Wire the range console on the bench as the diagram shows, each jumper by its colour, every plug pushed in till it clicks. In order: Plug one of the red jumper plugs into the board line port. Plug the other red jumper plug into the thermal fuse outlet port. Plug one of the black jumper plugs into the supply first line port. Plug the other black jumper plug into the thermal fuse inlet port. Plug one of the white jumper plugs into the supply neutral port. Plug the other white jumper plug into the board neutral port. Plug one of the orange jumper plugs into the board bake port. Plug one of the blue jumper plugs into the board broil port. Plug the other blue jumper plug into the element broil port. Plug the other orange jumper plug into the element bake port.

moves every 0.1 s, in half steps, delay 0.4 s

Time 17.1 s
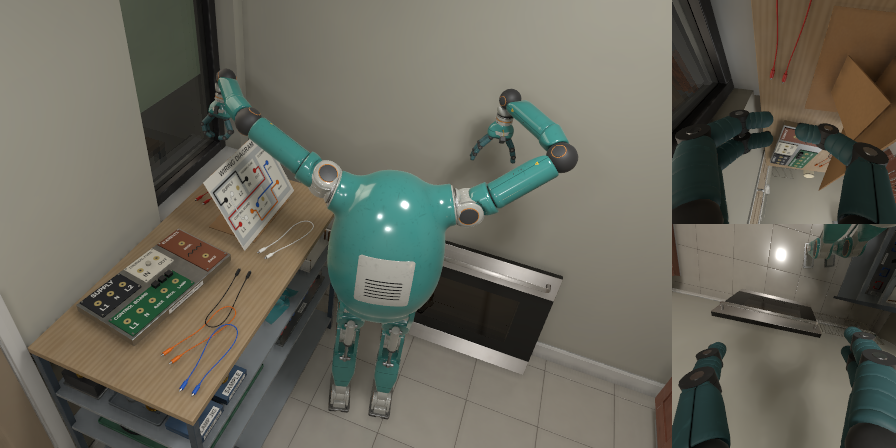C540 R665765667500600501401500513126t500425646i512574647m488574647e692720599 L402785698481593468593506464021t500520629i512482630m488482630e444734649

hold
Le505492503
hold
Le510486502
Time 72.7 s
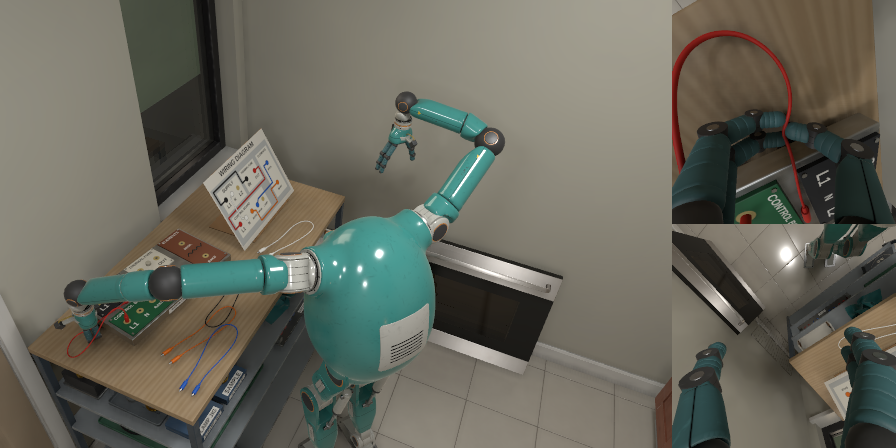C540 R574765650500600501416500446126t500425646i512574647m488574647e639719614 L336845510485597520441475577000t500510631i512494632m488496632e413759485

hold
hold
hold
L497476505
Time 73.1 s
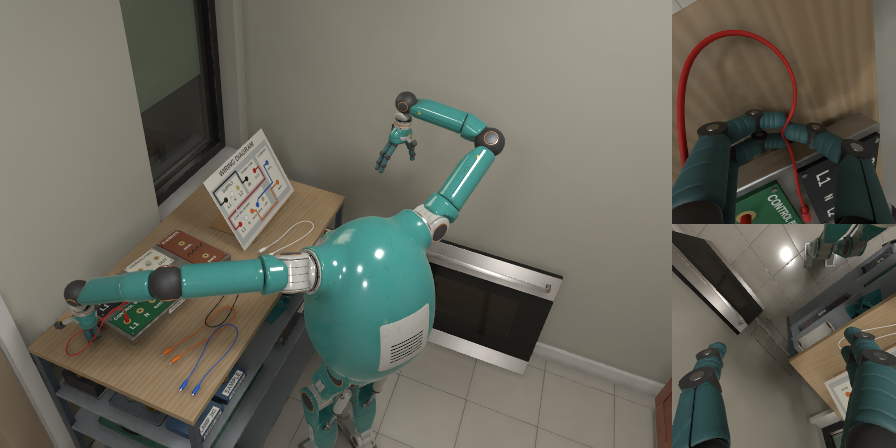C540 R574765650500600501416500446126t500425646i512574647m488574647e639719614 L336845510485597520441475577000t500508629i512494631m488499630e413759485

L495450512
L496436517
L500432518
L503430521t500492495
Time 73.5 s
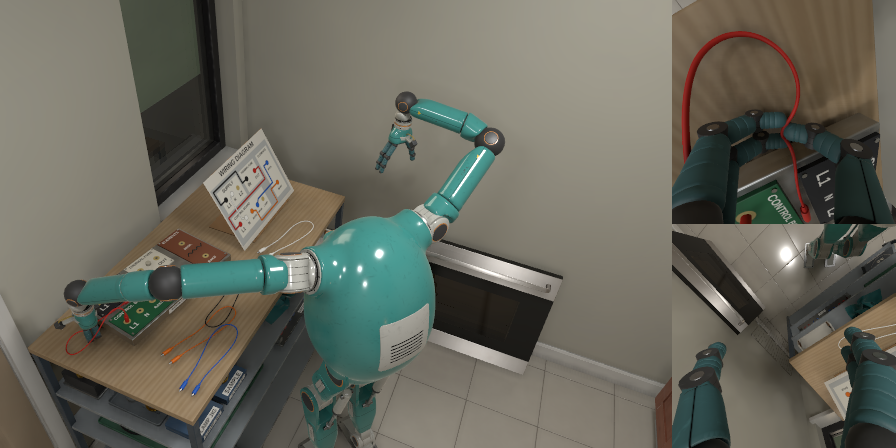C540 R574765650500600501416500446126t500425646i512574647m488574647e639719614 L336845510485597520441476577000t500508629i512494631m488500630e413759485

L507432526
L508436530500498500500
L509436535501498502500
L510440539
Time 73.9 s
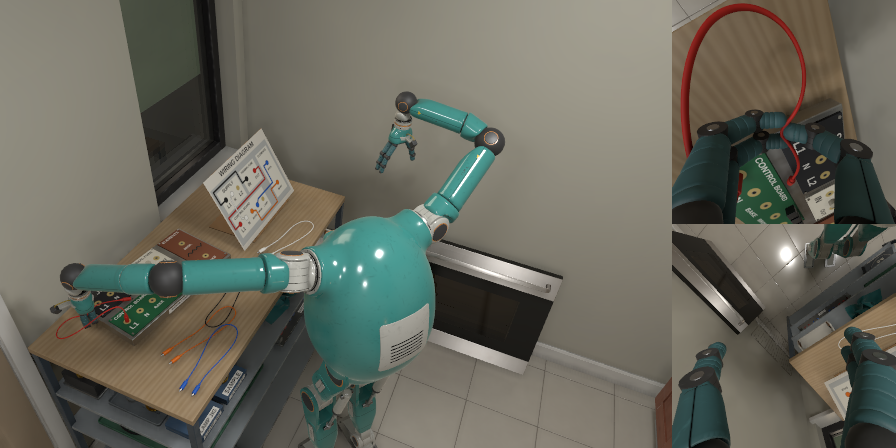C540 R575765650500600501416500446126t500425646i512574647m488574647e639719614 L336830514485597520441475577000t500507629i512494631m488500630e414754484

L511446543
L509454550e497484518
Re501504502 L505464554
L500476548500498500500
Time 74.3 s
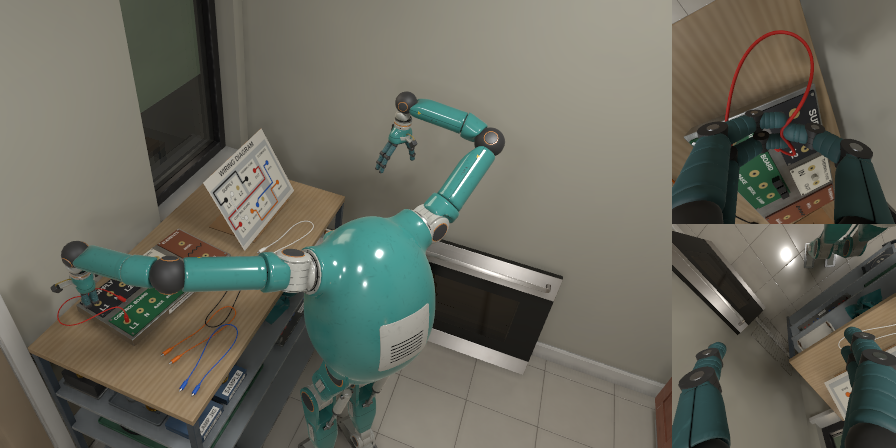C540 R574765650500600500416500446126t500425646i512574647m488574647e639719614 L338816521484597520441474576000t500507629i512494631m488500630e416749482

L499496538
L497488524
hold
hold
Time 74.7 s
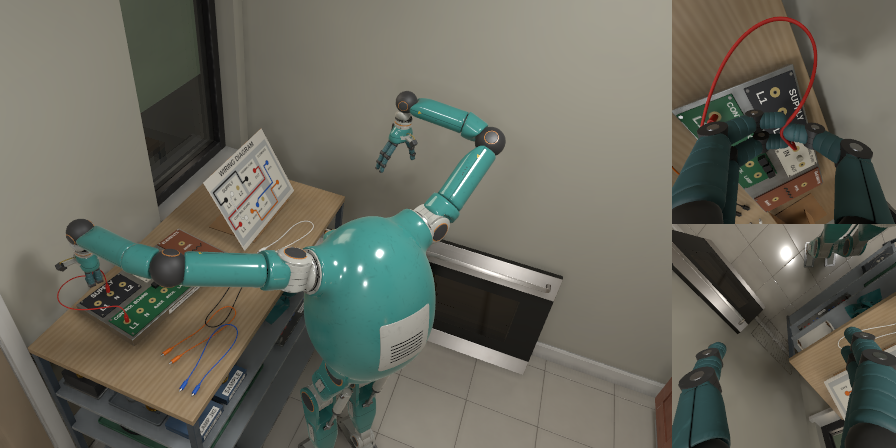C540 R575765650500600500416500446126t500425646i512574647m488574647e639718614 L339807532484597520441475576000t500507629i512494631m488500629e415746485

hold
hold
hold
hold
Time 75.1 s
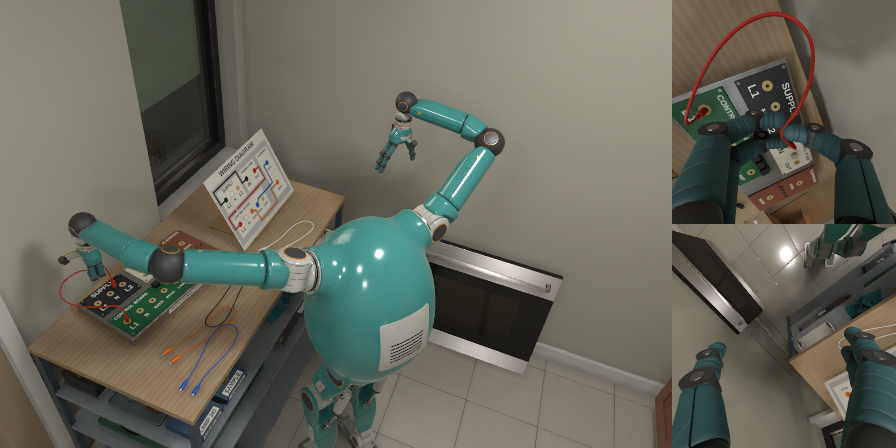C540 R575765650500600501416500446126t500425646i512574647m488574647e639720615 L339806536484597520440475576000t500507629i512494631m488500629e414746489

hold
hold
hold
hold
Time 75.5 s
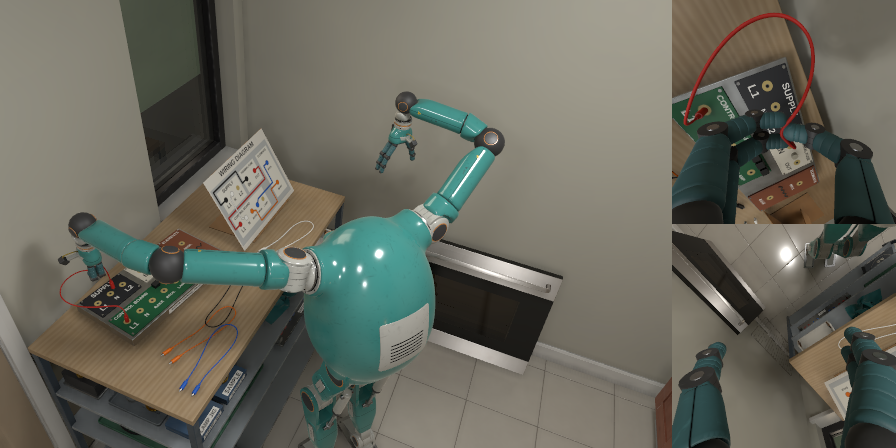C540 R574765650500600500416500446126t500425646i512574647m488574647e639720615 L339806536484597520440475576000t500507629i512494631m488500629e414746489

hold
hold
hold
hold
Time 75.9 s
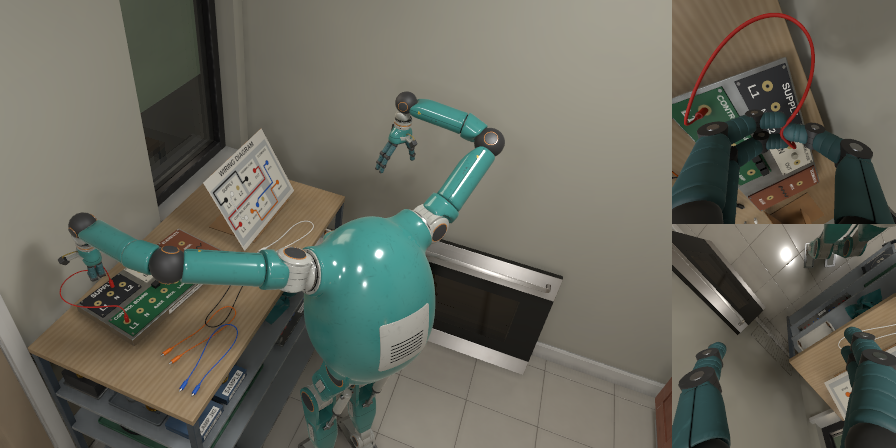C540 R574765650500600500416500446126t500425646i512574647m488574647e639720615 L339806536484597520440475576000t500507629i512494631m488500629e414746489

L504518507501500502500
L506534516
L503546513503500503500
L501552507505500503500e499506496
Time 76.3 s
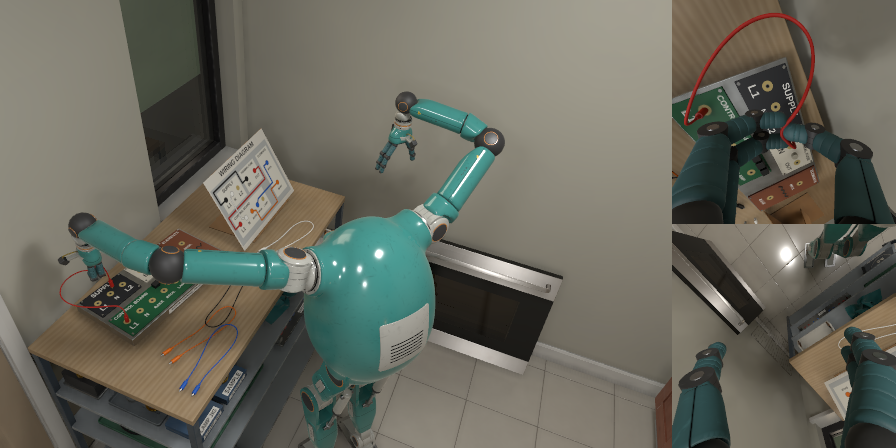C540 R574765650500600501416500446126t500425646i512574647m488574647e639720615 L339806536484597520440475576000t500507629i512494631m488500629e414746489

L498554494505500503500e502504493
L491550484505502503500
L486550475504500505500
L483544472505500506500
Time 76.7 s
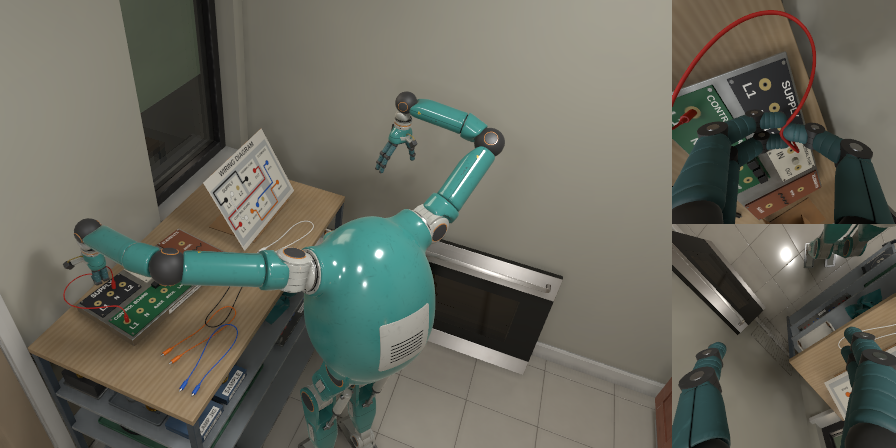C540 R574765650500600500416500446126t500425646i512574647m488574647e639720615 L340814538482596521441472576000t500507629i512495631m488501629e414748488

L484540466505500503500
L483536462505500503500
L481534463504500505500
L480530465503500503500
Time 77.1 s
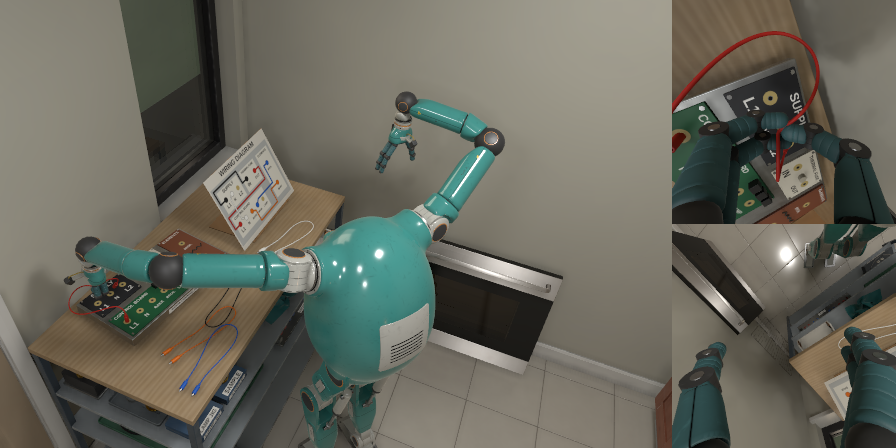C540 R574765650500600500416500446126t500425646i512574647m488574647e639720615 L337825535480595525442468575000t500506628i512496630m488501628e414750487

L485524471504500502500
L489518478
L494508487t500493496
hold
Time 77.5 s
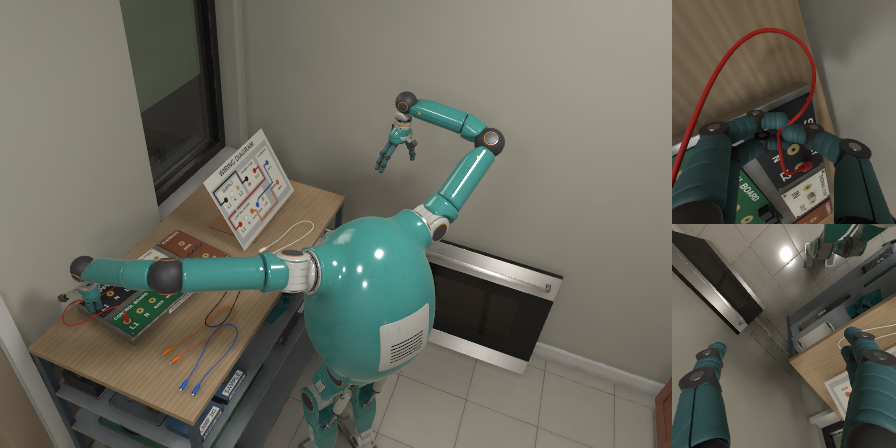C540 R575765650500600501416500446126t500425646i512574647m488574647e639720615 L334833527477593528443464573000t500506628i512496630m488502628e413753486

hold
hold
Lm500504498
hold
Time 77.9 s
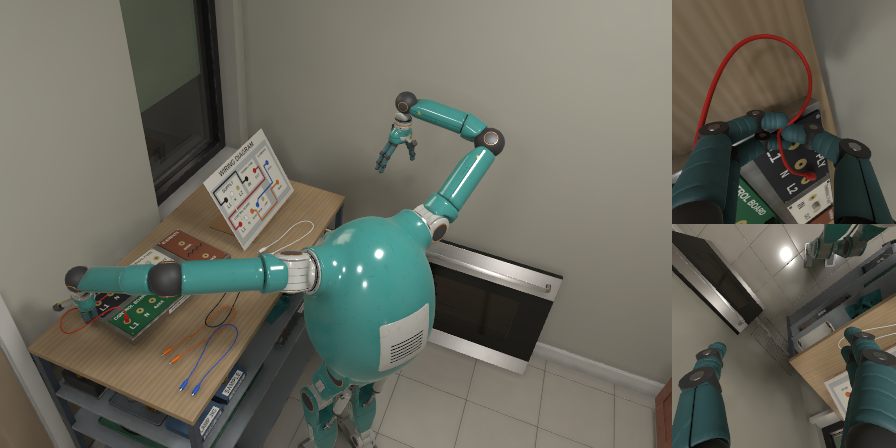C540 R574765650500600501416500446126t500425646i512574647m488574647e639720615 L331836523477593530443462573000t500506628i512496630m488501628e413756486

Lt500498498i500502498m500498500
Lt500507501i500493500m500488502
Lt500514503i500487501m500484502
Lt500514502i500486501m500483502
hold
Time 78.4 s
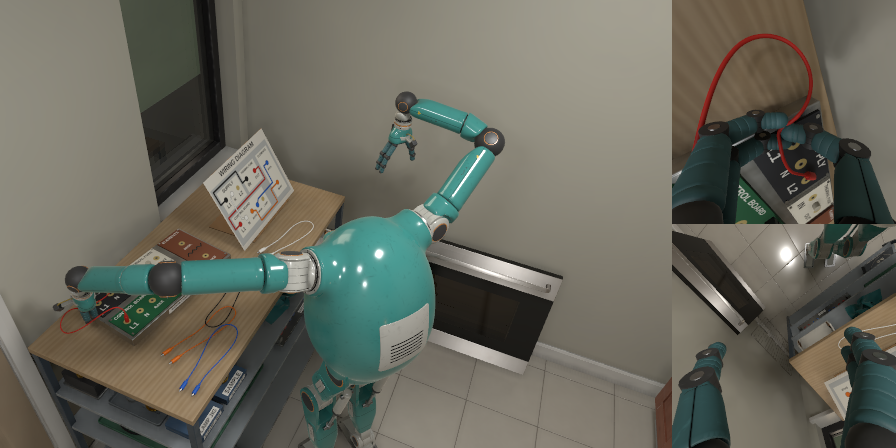C540 R574765650500600501416500446126t500425646i512574647m488574647e639720615 L331836523477593530443462573000t500506628i512496630m488502629e413756486

Lt500503499i500496500
hold
hold
L500502500
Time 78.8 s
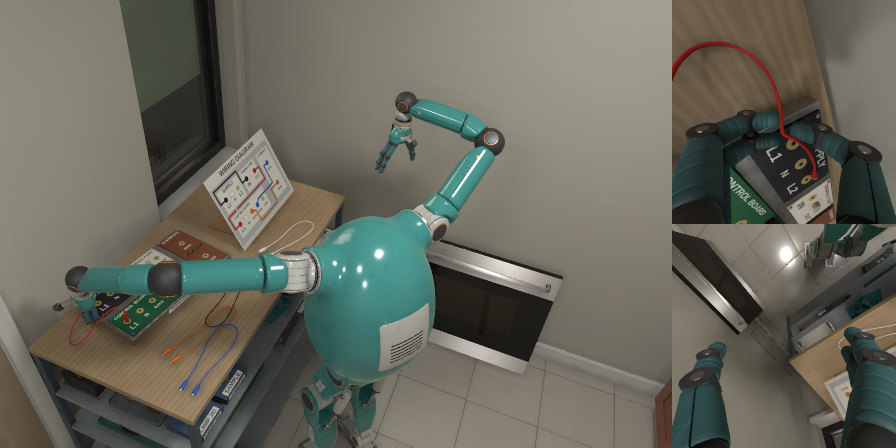C540 R574765650500600500416500446126t500425646i512574647m488574647e639720615 L331836523477593530443462573013t500517630i512485631m488487630e413756486

hold
L500500500
hold
hold
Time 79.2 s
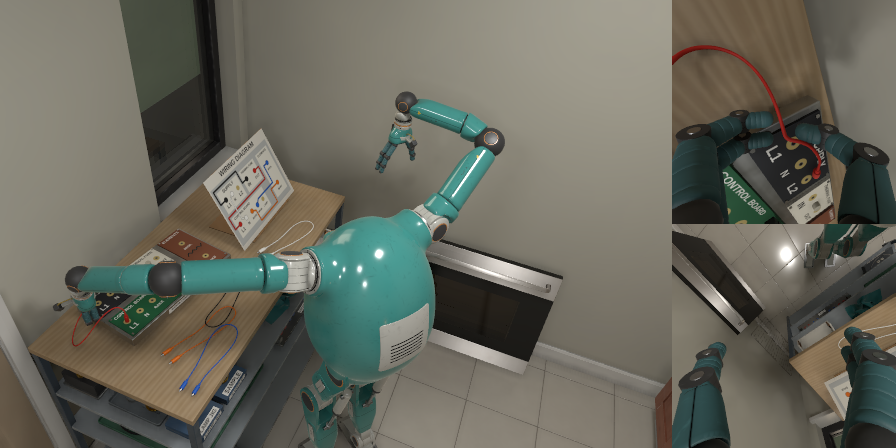C540 R574765650500600501416500446126t500425646i512574647m488574647e639720615 L331836523477593530443462573021t500520629i512482631m488482631e413756486

hold
hold
hold
hold
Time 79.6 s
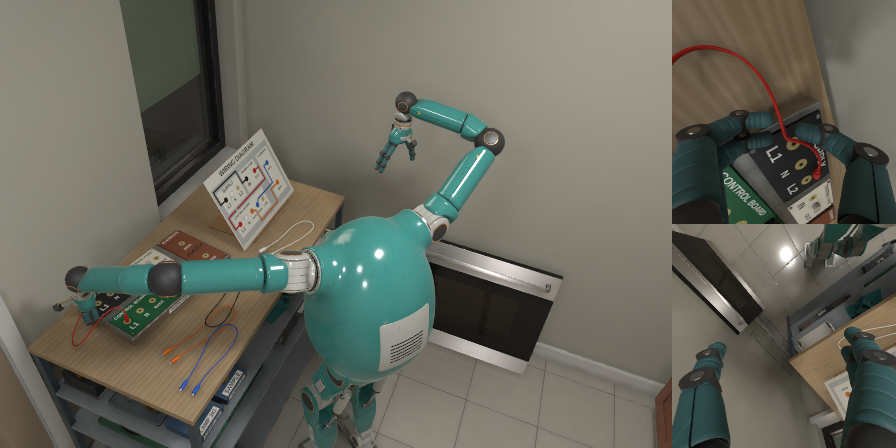C540 R574765650500600501416500446126t500425646i512574647m488574647e639720615 L331836523477593530443462573021t500520629i512482631m488482631e413756486

Le501510492
hold
Le501516489
hold
Le502514490
Le502516490
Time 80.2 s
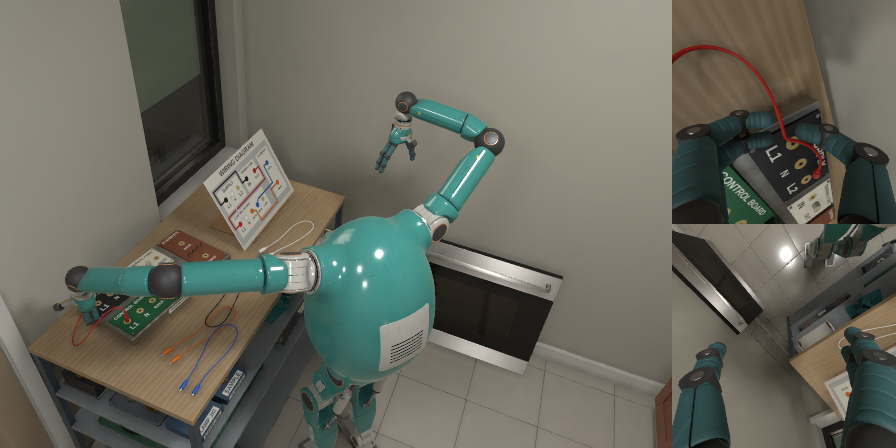C540 R575765650500600500416500446126t500425646i512574647m488574647e639720615 L331836523477593530443462573021t500520629i512482631m488482631e413757485

Le502516490
Le501518492
hold
Le503516492
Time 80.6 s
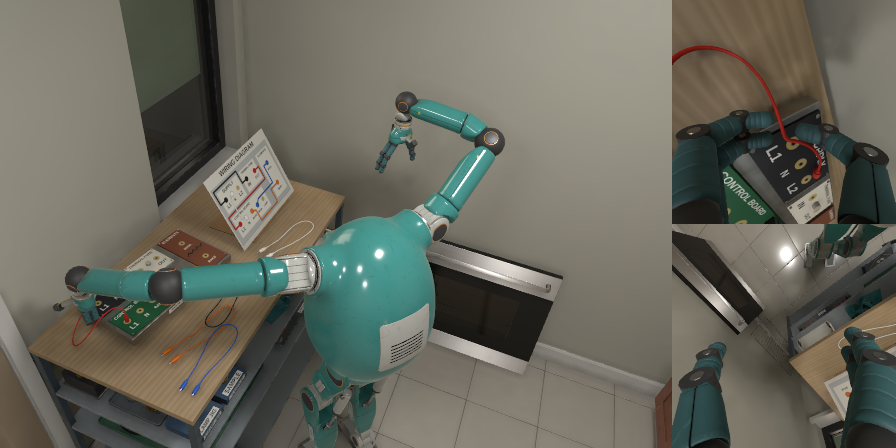C540 R575765650500600501416500446126t500425646i512574647m488574647e639720614 L331836523477593530443462573021t500520629i512482631m488482631e413760483

Le502522490
Le501526492
hold
Le502522493
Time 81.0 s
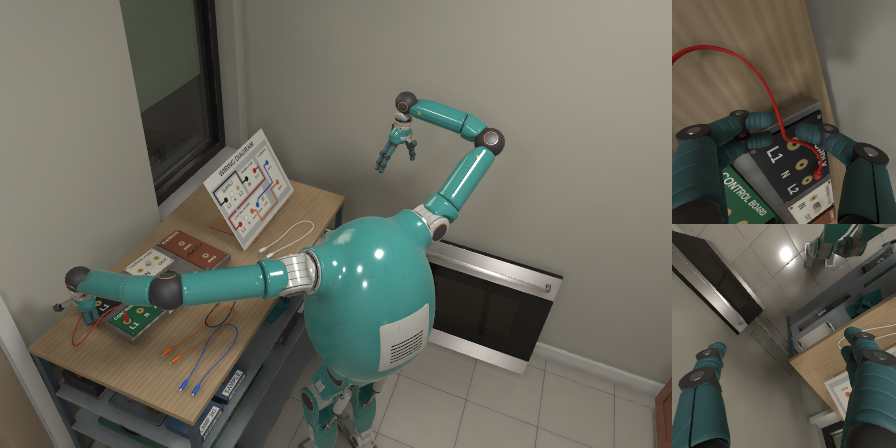C540 R574765650500600500416500446126t500425646i512574647m488574647e639720615 L331836523477593530443462573021t500520629i512482631m488482631e413763482

Le502528493
Le502526496
Le503524497
Le502528499
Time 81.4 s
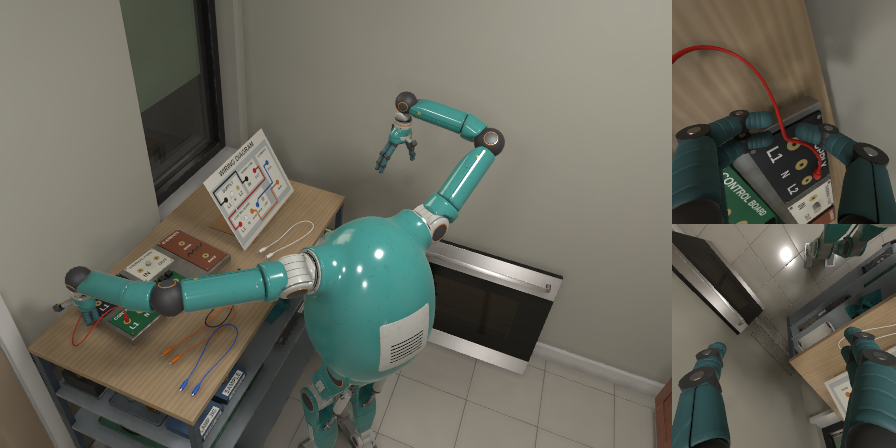C540 R574765650500600500416500446126t500425646i512574647m488574647e639720615 L331836523477593530443462573021t500520629i512482631m488482631e414768480

Le503530500
Le501532502
Le503532503
Le502534506
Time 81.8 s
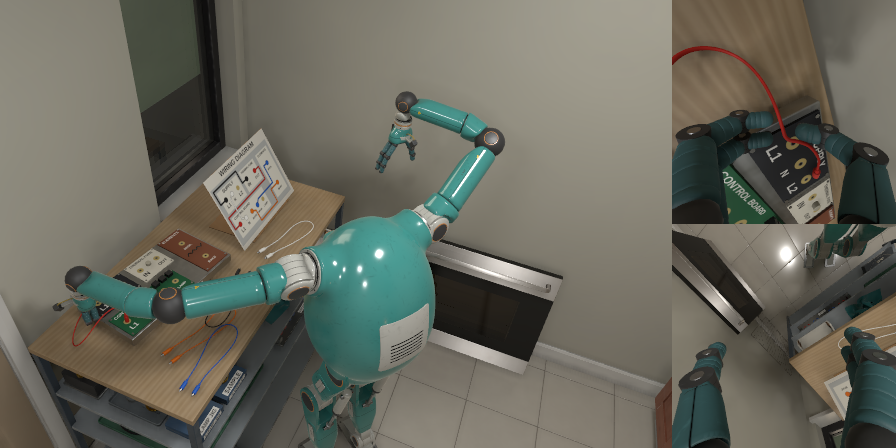C540 R574765650500600501416500446126t500425646i512574647m488574647e639720614 L331836522477593530443462573021t500520629i512482631m488482631e414773479

Le502530509
Le502532511
L498496504496498495500
L498490507488496486500
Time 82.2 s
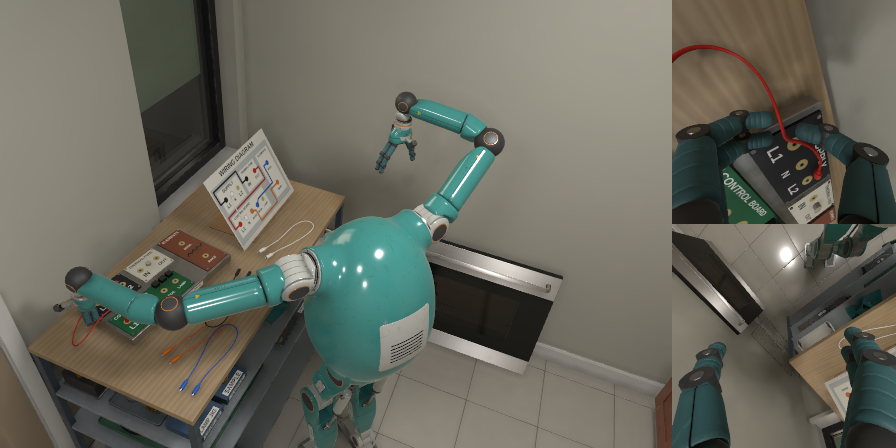C540 R575765650500600500416500446126t500425646i512574647m488574647e639720615 L331836522477593530443462573021t500520629i512482631m488482631e415780479

L495480507484494482500
L495480510484492482500
L492482512485492483500
L492482512488494486500
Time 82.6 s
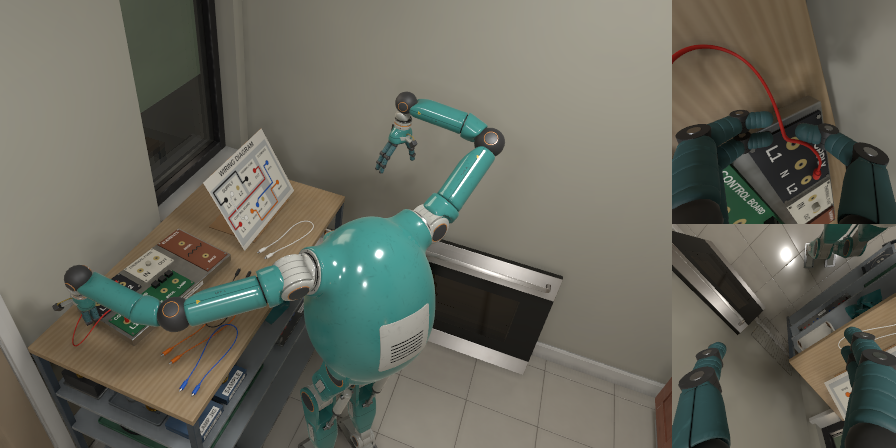C540 R574765650500600501416500446126t500425646i512574647m488574647e639720615 L331836523479594528441466573021t500520629i512482631m488482631e415786482

L502480511492498491500e493434602
L507486508496500495500e501460552
hold
hold
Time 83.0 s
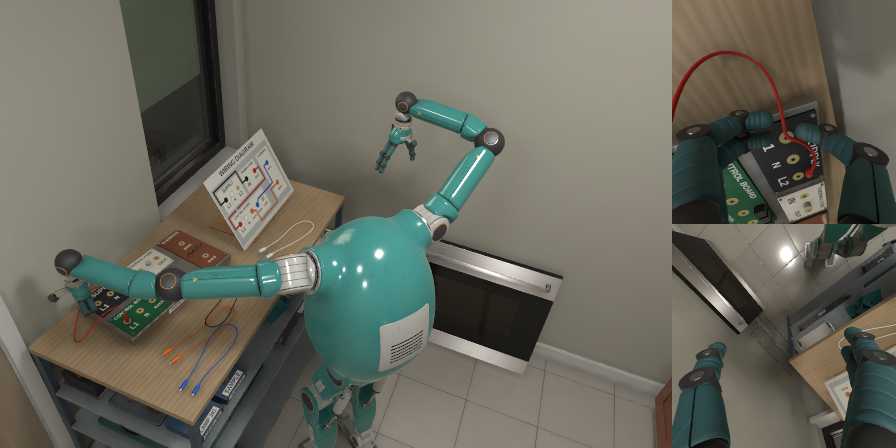C540 R574765650500600501416500446126t500425646i512574647m488574647e639720615 L330832525491598516434482572021t500520629i512481631m488482631e410778501

hold
hold
hold
hold
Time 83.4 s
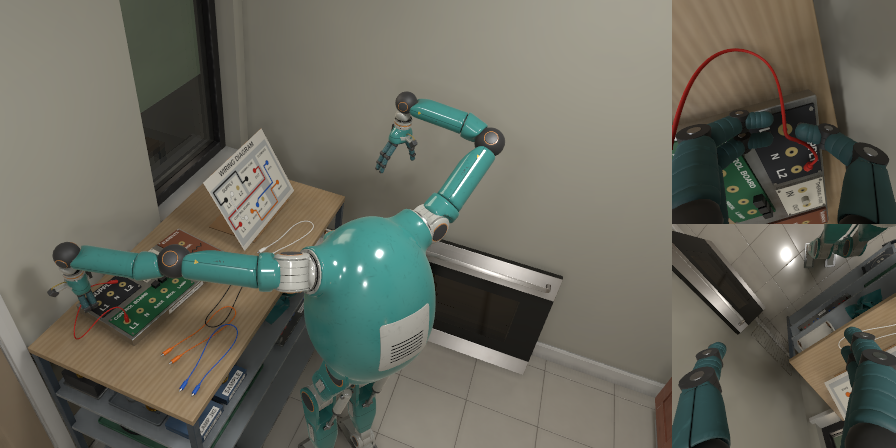C540 R575765650500600501416500446126t500425646i512574647m488574647e639719614 L331829526494599514433486573021t500520629i512481631m488482631e409768514

hold
hold
hold
L489504491507500505500e499516474
